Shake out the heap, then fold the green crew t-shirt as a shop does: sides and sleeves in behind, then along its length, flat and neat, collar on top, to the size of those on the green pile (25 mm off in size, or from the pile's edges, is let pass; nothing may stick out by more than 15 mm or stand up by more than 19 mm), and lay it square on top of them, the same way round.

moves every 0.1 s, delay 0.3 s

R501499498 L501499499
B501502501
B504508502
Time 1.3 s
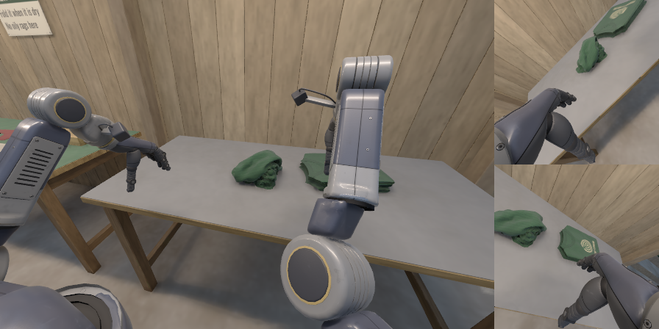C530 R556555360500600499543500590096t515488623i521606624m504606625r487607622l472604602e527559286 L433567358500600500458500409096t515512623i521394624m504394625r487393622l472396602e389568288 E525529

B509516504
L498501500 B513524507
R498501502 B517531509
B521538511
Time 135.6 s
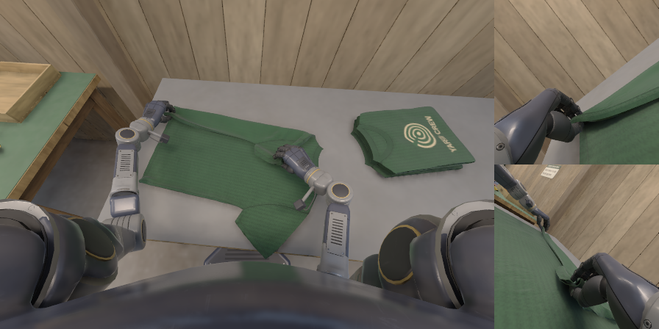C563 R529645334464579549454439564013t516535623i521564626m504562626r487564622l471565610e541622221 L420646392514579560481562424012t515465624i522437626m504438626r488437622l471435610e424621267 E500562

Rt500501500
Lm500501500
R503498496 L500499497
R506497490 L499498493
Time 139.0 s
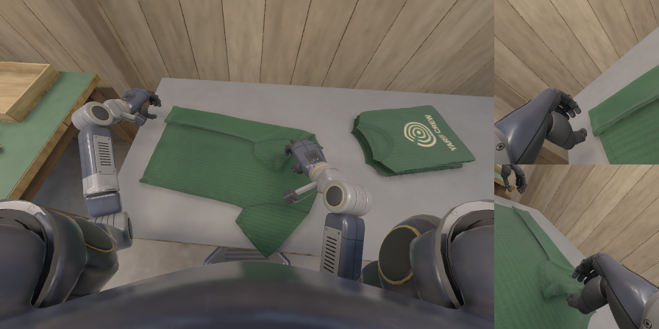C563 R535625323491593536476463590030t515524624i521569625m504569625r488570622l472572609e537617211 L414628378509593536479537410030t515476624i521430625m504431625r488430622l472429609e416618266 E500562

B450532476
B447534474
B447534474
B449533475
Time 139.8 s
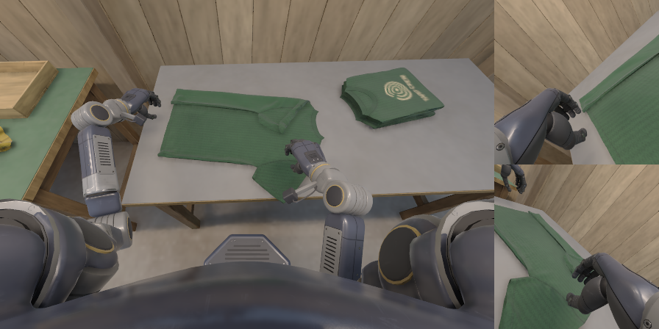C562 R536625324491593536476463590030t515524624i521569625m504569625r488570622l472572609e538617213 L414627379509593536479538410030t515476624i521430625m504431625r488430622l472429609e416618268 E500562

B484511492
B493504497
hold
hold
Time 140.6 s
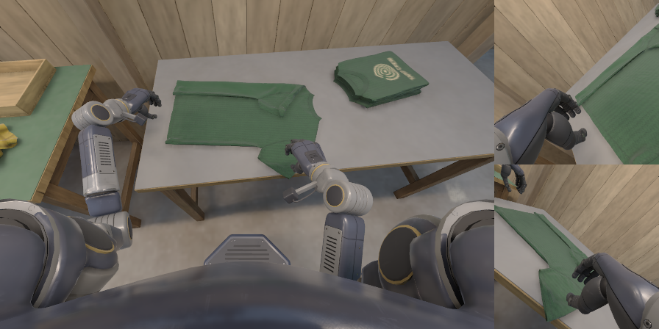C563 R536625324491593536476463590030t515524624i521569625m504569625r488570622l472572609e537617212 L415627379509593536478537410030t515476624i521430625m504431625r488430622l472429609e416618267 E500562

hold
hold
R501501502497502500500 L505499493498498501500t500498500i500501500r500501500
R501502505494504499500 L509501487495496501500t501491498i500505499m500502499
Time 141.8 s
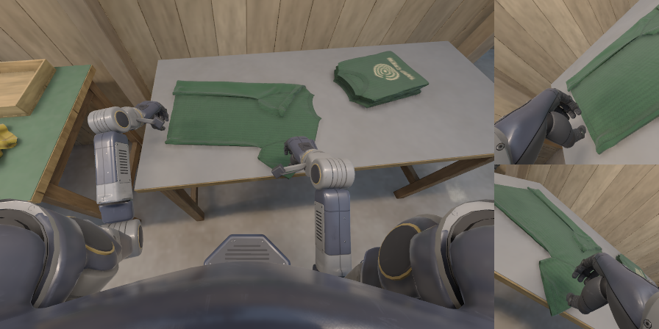C563 R536634330498599513490487599030t515524624i521569625m504569625r488570622l472572609e547626231 L422635367502599517492517402025t515472624i521432625m504432625r488431622l472429609e423622263 E500562

R500514501 L503512497498500500500
L501503499
hold
hold
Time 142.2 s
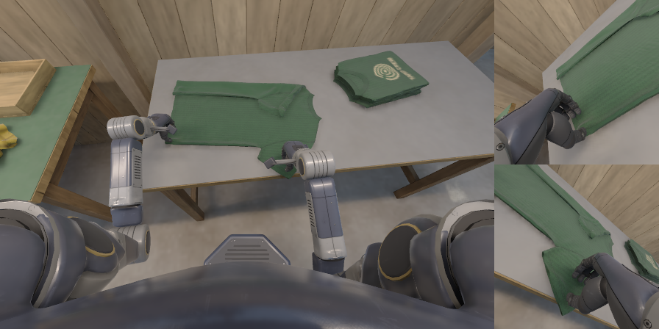C563 R536646332500600500498500600030t515524624i521569625m504569625r488570622l472572609e550627236 L426646363501600507496507400027t515474624i521431626m504432625r488431622l472429609e427624261 E500562

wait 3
L500498500
hold
hold
L501499499
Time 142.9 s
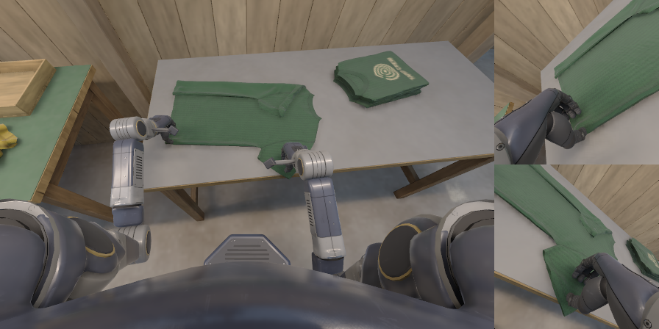C563 R536647332499600500498500600030t515524624i521569625m504569625r488570622l472572609e550627235 L426647363500600506496506400027t515474624i521431626m504432625r488431622l472429609e427624261 E500562

hold
L501501499
R501502499 L501504498
R501504499 L500506497
L500506497
R500501498 L501505497
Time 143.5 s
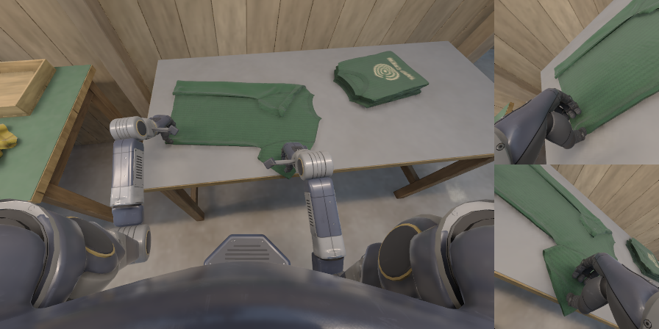C563 R536648332499600500498500600030t515524624i521569625m504569625r488570622l472572609e550627235 L426648363500600507496507400027t515474624i521431626m504432625r488431622l472429609e427624261 E500562

R500501499 L501504498
L500503499
R501500499 L500503499
R501501499
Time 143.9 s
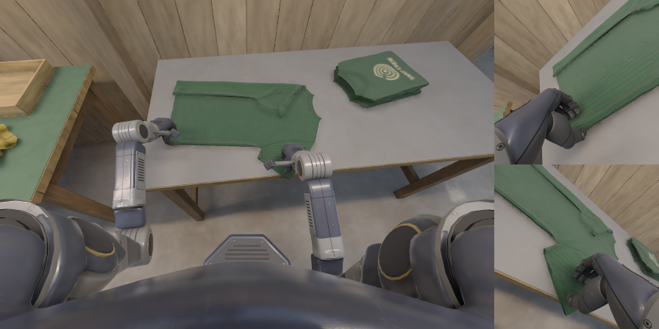C563 R536649332499600500498500600030t515524624i521569625m504569625r488570622l472572609e549627234 L426650362501600506496506400027t515474624i521431626m504432625r488431622l472429609e428624260 E500562

R500501500
Lt500501501
R500500500
R500501499
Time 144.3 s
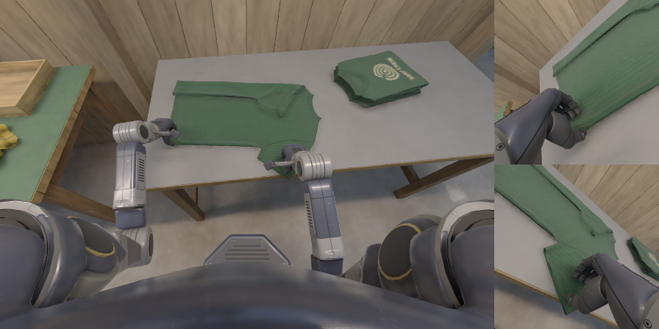C562 R536649332499600500498500600030t515524624i521569625m504569625r488570622l472572609e549627234 L426651363500600507496507400027t515474624i521431626m504432625r488431622l472429609e428624260 E500562

hold
L500503499
Lt500502500
hold
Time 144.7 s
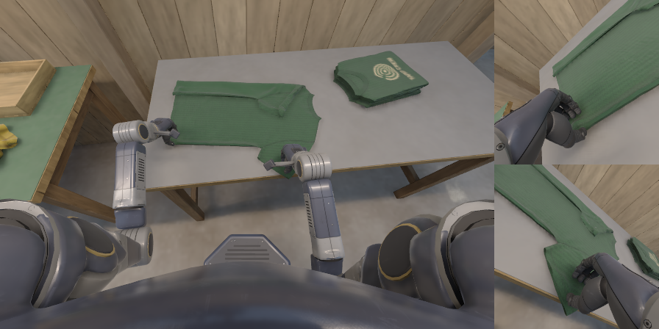C562 R536650332499600500498500600030t515524624i521569625m504569625r488570622l472572609e549627234 L426650363500600507496507400027t515474625i521431626m504432625r488431622l472429609e428624260 E500562

R500500500
R500502500
R500503499
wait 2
R500500500
R500501500 Lt499502501
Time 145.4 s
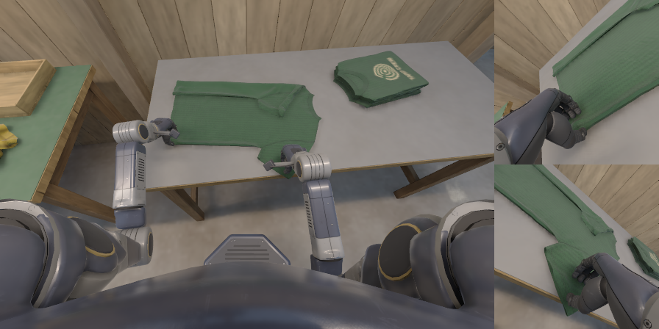C562 R536651332499600500498500600030t515524624i521569625m504569625r488570622l472572609e549627234 L426650363500600507496507400028t515474624i521431626m504432625r488431622l472429609e428624260 E500562

R500502499
hold
hold
hold
R500501500t500504500i500496500m500496500r500495500l500495500 L500503500t500495500i500506500m500505500r500505500l500505500
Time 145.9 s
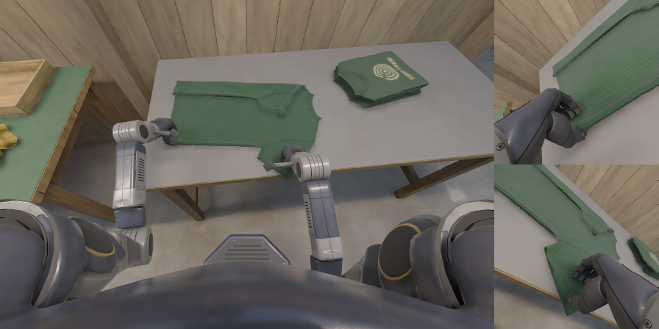C562 R536651332499600500498500600030t515524624i521569625m504569625r488570622l472572609e548626234 L426650363500600507496507400028t515474625i521431626m504432625r488431622l472429609e428624260 E500562

R500501501
Ri500496500m500496500r500495500l500495500 L500502501t500494500i500507500m500505500r500506500l500505500
R500502501t500504500i500496500m500495500r500495500l500495500 L500502502t500493500i500507500m500505500r500506500l501506500
R500502502i500496500r500495500l500495500 L501502502t500493500i500507500m500505500r500506500l501506500
Rt500504500i500496500m500495500r500495500l500495500 L501502502t500492499i500507499m500505500r500506500l500506500
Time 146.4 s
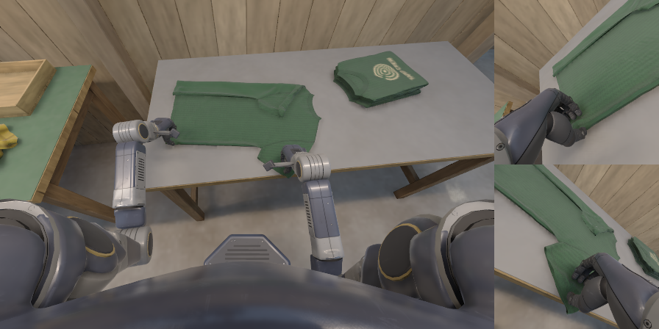C562 R536651333499600500498500600024t515527624i521566625m504566625r488565622l472567609e549627234 L426650363500600506496506400021t515473625i521437626m504436625r488436622l472433609e428624261 E500562

R500501501t500504500i500496500m500495500r500495500l500495500 L501503502t500491499i500507499m500505500r500506500l500505500
R500502501t500504500i500495500m500495500r500495500l500495500 Lt500492499i500506500m500505500r500506500l500506500
Rt500504500i500495500m500495500r500495500l500495500 L501502501t500493500i500505500m500506500r500506500l500506500
Rt500505500i500495500m500495500r500495500l500495500 Lt500494500i500506499m500506500r500506500l500506500
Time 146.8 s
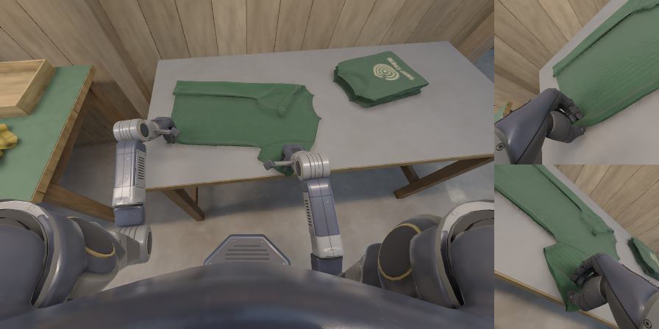C562 R536651333499600500498500600017t515530624i521562625m504561625r488559622l472561609e549627235 L426650364500600506496506400008t515466625i521445626m504442626r488443622l472440609e427624261 E500562

R500502499t500505500i500495500m500495500r500495500l500495500 L500503499t500491499m500506499r500505499l500506500
Rt500505500i500494500m500495500r500494500l500495500 Lm500506499
Rt500506500i500494500m500494500r500495500l500495500 L500503499500500500500t501481493i499511496m500504497
R500502499t500506500i500493499m500494500 Lt503468485i498519492m501508495
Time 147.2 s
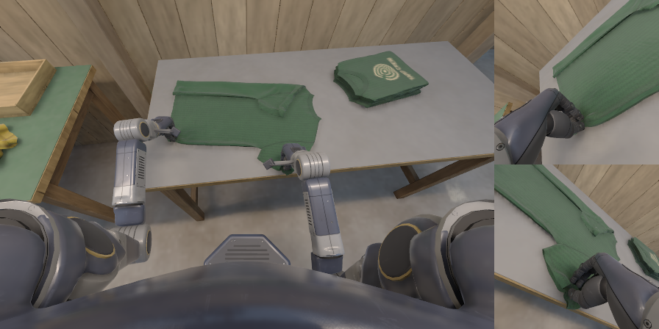C562 R536651334499600500498500600007t515534624i521556626m504555626r488553622l472555609e550627236 L426650365500600507496507400000t515462626i521448626m504449626r487451622l472448610e427624262 E500562

Rt500507499m500494499 Lt505458477i497525488m501511494
R500502499t501511497i499493498m500496498
Rt503526490i498487495m501492496 Lm502509495
Rt505538481i497480490m502489494
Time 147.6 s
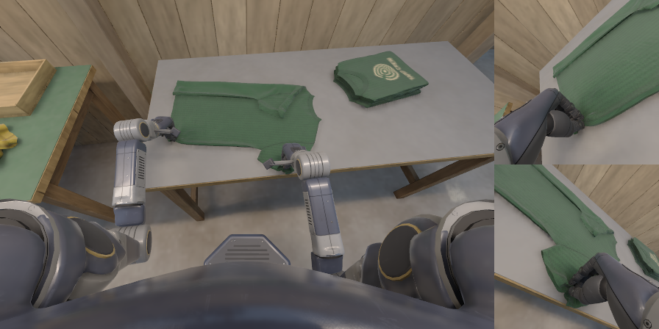C562 R536651334499600500498500600000t515537626i522551626m504550626r487547622l472549609e550627236 L426650365500600507496507400000t515461626i521449626m504451625r487453621l472451610e427624262 E500562

Rt506541478i497477489m502488494 Lm502508495
Rm500488493
hold
hold
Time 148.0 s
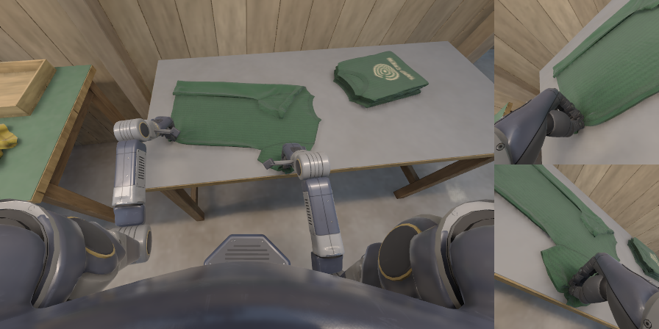C562 R536651334500600500498500600000t515538625i522550626m507550626r487547622l472549609e550627236 L426650365500600507496507400000t516460625i521449626m505452625r488453621l472451610e427624262 E500562

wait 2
R501496501 L501500500
R501490504500501500500 L501498501
R500486506 L501496502
R500484506 L500493502
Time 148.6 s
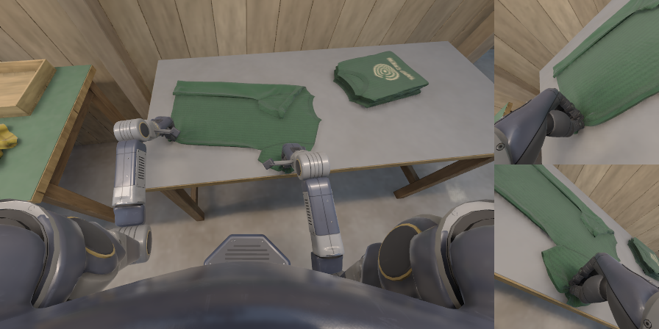C562 R536651334499600500498500600000t514540625i521550626m502549626r487547622l472549609e550627236 L426650365500600507496507400000t515460625i521449626m504452625r488453621l472451610e427624261 E500562

R501483507 L500492502
R501482508 L501492502
R501481510 L501492503
R501481512 L501491504
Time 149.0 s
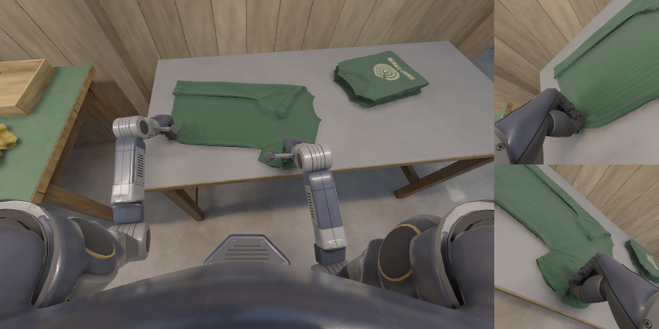C563 R536645336500600500499500600000t514540625i521550625m502549626r487547622l472549609e553628241 L426648366500600507496507400000t515460625i521449626m504452625r488453621l472451610e426623262 E500562

R501481513501501500500 L501491504499500500500
R501481514 L500491504
R501481516 L500491505
R501480518 L501492506
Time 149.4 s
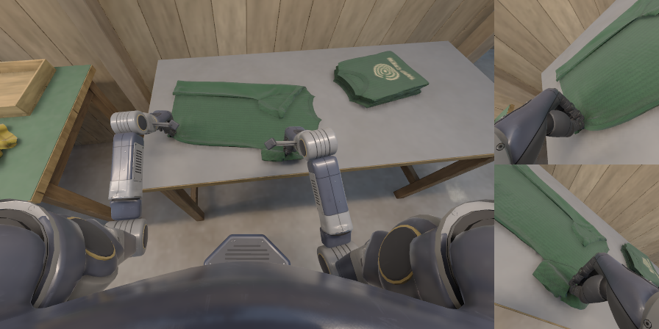C563 R537637341500600500499500600000t514540625i521550625m502549626r487547622l472549609e559628252 L426645367500600506496506400000t515460625i521449626m504452625r488453621l472451610e425622265 E500562

R501481519501501500500 L501492507
R502483520 L500492507499500500500
R501484521501501500500 L500492507
R502485523 L501493508
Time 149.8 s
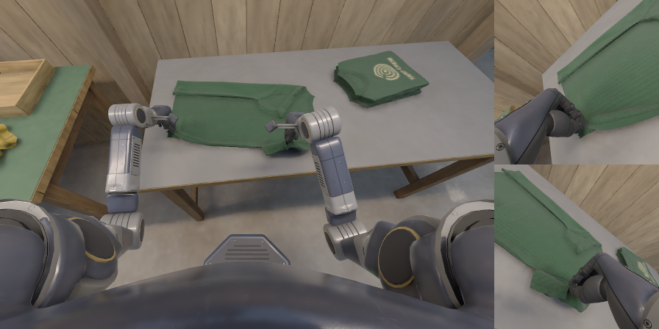C563 R537628349500600501500499600000t514540625i521550625m502549626r487547622l472549609e565625265 L426642370500600506496506400000t515460625i521449626m504452625r487453621l472451610e422620268 E500562

R502487524501501500500 L501494508
R502489525 L501495508499500500500
R501491525501501500500 L500496509
R502494525e505487520 L500497509
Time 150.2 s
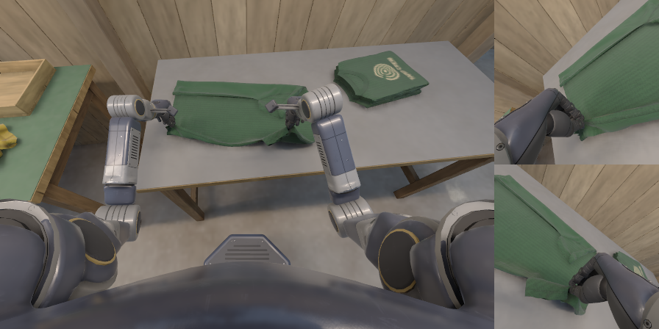C563 R538621359500600502502498600000t514540625i521550625m502549626r487547622l472549609e568620278 L426639374500600505496505400000t515460625i521449626m504452625r487453621l472451610e420618273 E500562

R502497526502501500500 L501498509
R502499526 L501499509499500501500
R501501525501501500500 L501500509
R502503525501501500500 L501501508
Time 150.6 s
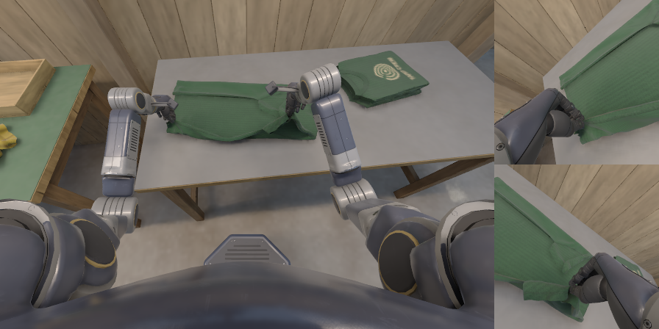C563 R538618371500600503503497600000t514540625i521550626m502549626r487547622l472549609e570614288 L426637378501600503496503400000t515460625i521449626m504452625r488453621l472451610e419615277 E500562

R502506524501501500500 L500502508
R502508523502501500500 L501502508
R501510522 L501503508499499500500
R501511521501501500500 L500504507
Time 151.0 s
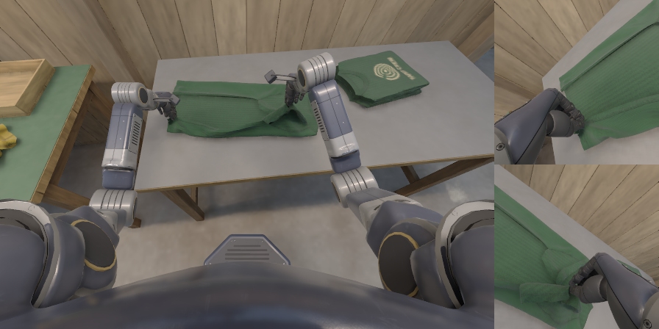C563 R539619383500600504504496600000t514540625i521550626m502549626r487547622l472549609e569610294 L427638382500600502496502400000t515460625i521449626m504452625r488453621l472451610e418613281 E500562

R502513519 L500504506500500500500
R502514517501501500500 L501504506
R501515516 L501505505500500500500
R501515515501501500500 L501506505
